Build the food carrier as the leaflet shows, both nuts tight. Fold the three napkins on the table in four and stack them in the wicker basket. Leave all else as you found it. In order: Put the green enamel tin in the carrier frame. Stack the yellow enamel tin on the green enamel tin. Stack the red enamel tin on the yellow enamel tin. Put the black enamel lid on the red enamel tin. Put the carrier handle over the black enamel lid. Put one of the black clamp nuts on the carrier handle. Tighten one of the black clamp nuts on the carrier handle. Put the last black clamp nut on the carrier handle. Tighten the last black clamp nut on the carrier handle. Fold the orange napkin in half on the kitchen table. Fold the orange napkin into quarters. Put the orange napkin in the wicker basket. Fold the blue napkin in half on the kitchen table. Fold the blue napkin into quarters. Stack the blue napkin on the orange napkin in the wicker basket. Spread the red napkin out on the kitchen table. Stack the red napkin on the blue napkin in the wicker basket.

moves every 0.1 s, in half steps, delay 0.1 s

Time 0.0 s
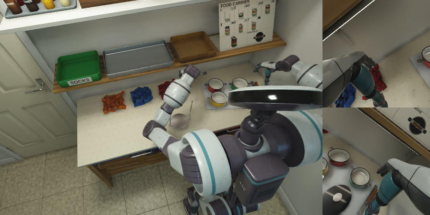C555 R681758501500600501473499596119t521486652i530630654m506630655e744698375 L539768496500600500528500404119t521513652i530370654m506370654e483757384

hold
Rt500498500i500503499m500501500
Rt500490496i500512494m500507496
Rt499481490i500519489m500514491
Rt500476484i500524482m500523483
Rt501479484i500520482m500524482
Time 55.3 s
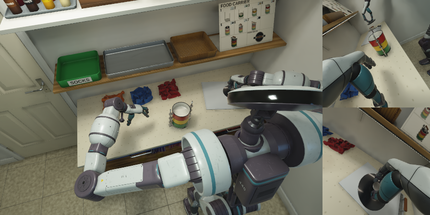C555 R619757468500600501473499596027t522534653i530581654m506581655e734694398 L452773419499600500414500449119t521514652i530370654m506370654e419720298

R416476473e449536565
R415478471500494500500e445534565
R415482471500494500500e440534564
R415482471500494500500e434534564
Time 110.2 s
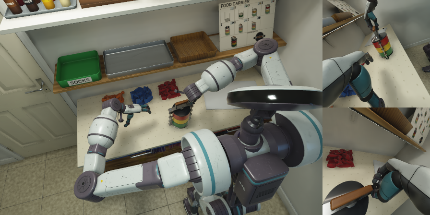C555 R547757444500600500545500589019t522537653i534576654m509578655e636669457 L453773419510599498420507441119t521535639i530352641m506350641e418720297

L510494498492474473500t500499501
L512496498492474473500t500499500m500502501
L515498499492474473500t500498500
L517498500492476473500t500502499i500501501m500501500
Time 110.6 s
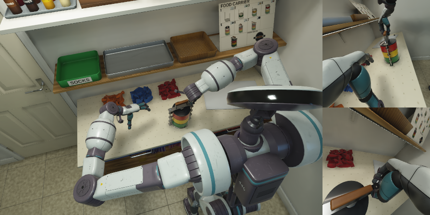C555 R547757444500600500545500589019t522537653i534576654m509578655e636669457 L455772419528596496432517428119t521532641i530353643m506353644e419720293

L517496500492476473500t500499501i500503502m500502501
L518498498492474473500i500501500m501500500
L520498497492474473500t500498501m500499500
L523500498492476473500
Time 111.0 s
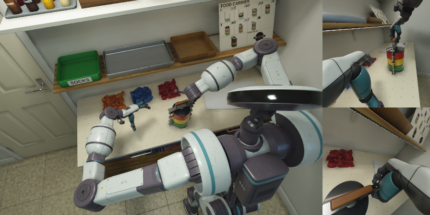C555 R547757444500600500545500590019t522537653i534576654m509578655e636669457 L460771419549587498454524415119t521531642i530355644m506354644e420721288

L525500499493476475500
L525502498493474475500i500499500
L525502498492474473500
L526502497492474473500
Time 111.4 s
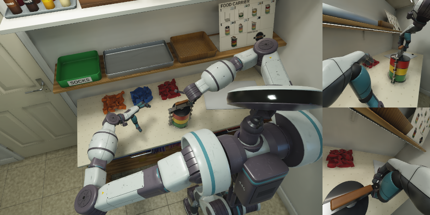C555 R547757444500600500545500590019t522537653i534576654m509578655e636669457 L465770419565576504475526407119t521530642i530354643m506353644e422723283

L528502496492474473500
L530502495492476473500e514510467
L532504495493476475500
L537504495493474475500
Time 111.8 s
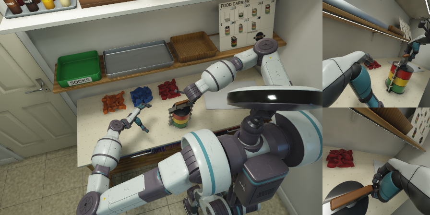C555 R547757444500600500545500589019t522538653i534576654m509578655e636669457 L471770419576564512495524403119t521530642i530354643m506353644e425725276

L542504491494474472500
L546502492494474472500
L547504494492476473500
L550502497492476473500
